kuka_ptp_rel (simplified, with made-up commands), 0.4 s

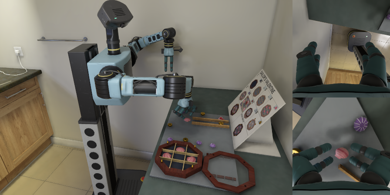R joints 91 7 -108 89 -89 73 -138, 418 40 19, 0 -1 -100, 77 64 -1, 38, tips 19 -27 111, 19 27 111, -19 26 111, -19 -27 111. L joints 115 95 -92 130 -76 109 -52, 322 360 221, 0 0 -100, 0 -100 0, 112, tips 19 66 131, 19 -66 131, -19 -66 131, -19 66 131. Torso joints 688. Base. Camera 330 -999 662, -11 89 -44, 99 11 -4

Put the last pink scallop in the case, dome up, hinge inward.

R: PTP_REL {A1 -1.38, A2 -0.52, A3 -0.94, A4 -1.09, A5 -1.04, A6 -1.14, A7 -0.18}
R: GRIP(37.8)
L: GRIP(111.5)
